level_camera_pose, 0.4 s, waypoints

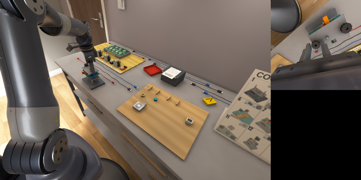R -256 398 627, 0 100 0, -43 0 90, 31. Base. Camera 522, 0 67 74, 100 0 0
R436600407500600500457500590031 B500500500

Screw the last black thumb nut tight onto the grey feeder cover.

R436600407499600500406499535031
